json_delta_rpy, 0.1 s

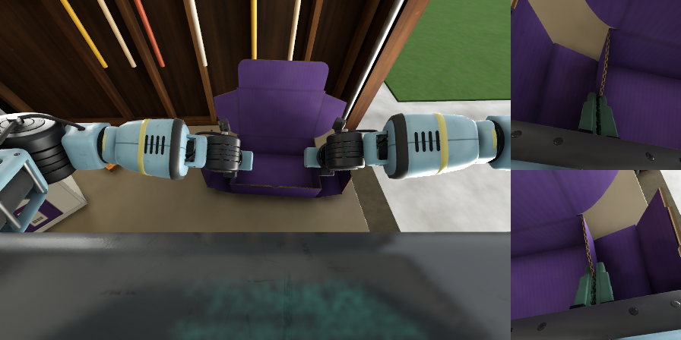R 484 -183 907, 51 -1 -86, -4 -100 -1, 3. L 484 60 900, 51 -3 -86, -8 -100 -1, 3. Base. Head 0 56. Camera 122 0 1399, 56 0 -83, 0 -100 0

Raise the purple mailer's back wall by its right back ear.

{"right": {"grip": 0.21}, "left": {"grip": 0.00}}
